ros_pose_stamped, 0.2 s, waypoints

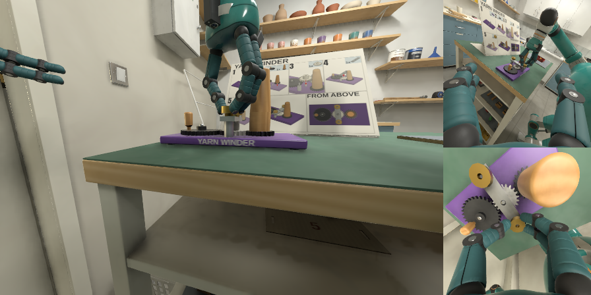R 435 0 70, 1 -1 -100, -66 -75 1, 17, tips 0 -19 145, 12 13 145, -12 18 146. L 407 315 156, 33 -94 -7, -88 -33 33, 126, tips 0 75 145, 12 -74 147, -12 -74 147. Base. Camera 182 4 43, 98 4 -18, 4 -100 0
right_pose: {position: {x: 0.4352, y: 0.0002, z: 0.0698}, orientation: {x: 0.936, y: -0.351, z: 0.006, w: 0.005}}
right_gripper: {position: 0.0167}
right_thumb: {thumb_x: 0.0000, thumb_y: -0.0186, thumb_z: 0.1450}
right_index: {index_x: 0.0115, index_y: 0.0128, index_z: 0.1452}
right_middle: {middle_x: -0.0115, middle_y: 0.0175, middle_z: 0.1463}
left_pose: {position: {x: 0.4072, y: 0.3147, z: 0.1561}, orientation: {x: 0.659, y: -0.317, z: 0.482, w: 0.483}}
left_gripper: {position: 0.1261}
left_thumb: {thumb_x: 0.0000, thumb_y: 0.0751, thumb_z: 0.1454}
left_index: {index_x: 0.0115, index_y: -0.0741, index_z: 0.1465}
left_middle: {middle_x: -0.0115, middle_y: -0.0741, middle_z: 0.1465}
base: {forward: 0.0000, left: 0.0000, turn_left: 0.000}

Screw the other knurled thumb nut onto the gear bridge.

right_pose: {position: {x: 0.4352, y: 0.0002, z: 0.0848}, orientation: {x: 0.939, y: -0.345, z: 0.005, w: 0.005}}
right_gripper: {position: 0.0230}
right_thumb: {thumb_x: 0.0000, thumb_y: -0.0218, thumb_z: 0.1451}
right_index: {index_x: 0.0115, index_y: 0.0158, index_z: 0.1455}
right_middle: {middle_x: -0.0115, middle_y: 0.0205, middle_z: 0.1464}
left_pose: {position: {x: 0.4070, y: 0.3149, z: 0.1562}, orientation: {x: 0.659, y: -0.317, z: 0.482, w: 0.483}}
base: {forward: -0.0006, left: 0.0000, turn_left: 0.000}
